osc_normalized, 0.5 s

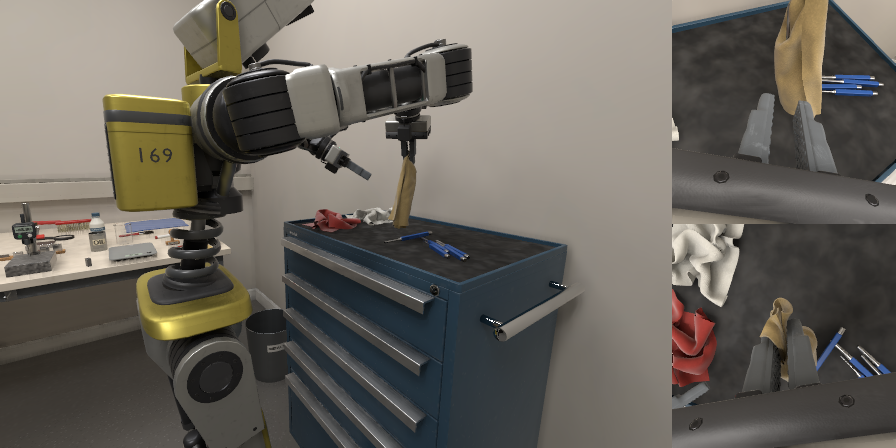R 572 22 611, 37 25 -89, 49 -87 -4, 8. L 471 88 569, 66 -54 -52, -63 -78 1, 18. Base. Camera -117 -626 614, 55 81 -20, 83 -56 0

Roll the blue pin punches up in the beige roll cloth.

[-0.038, -0.036, 0.187, 0.050, -0.110, 0.540, 0.89, 0.172, -0.091, 0.165, -0.199, -0.244, -0.051, 0.67, 0.000, 0.000, 0.000]
